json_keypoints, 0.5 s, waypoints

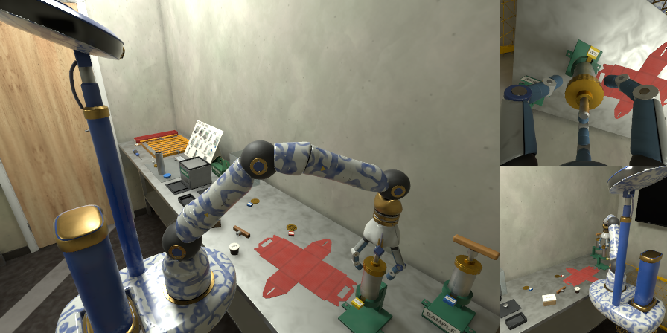R 472 -359 230, 0 0 -100, 9 100 0, 72, tips 0 -44 146, 38 21 146, -38 22 147. Base. Camera -135 -626 789, 53 75 -40, 81 -58 -2
{"arm": {"points": [472.6, -358.2, 349.9, 467.9, -404.4, 230.1, 476.3, -313.0, 229.7], "thumb": [0.0, -44.2, 146.2], "index": [37.7, 21.4, 146.0], "middle": [-38.3, 21.9, 146.7]}, "base": [0.0, 0.0, 0.000]}

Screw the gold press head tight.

{"arm": {"points": [472.7, -357.4, 349.7, 497.4, -387.0, 229.8, 447.6, -329.1, 229.6], "thumb": [0.0, -35.6, 146.7], "index": [30.3, 17.1, 146.9], "middle": [-31.1, 17.7, 146.8]}}
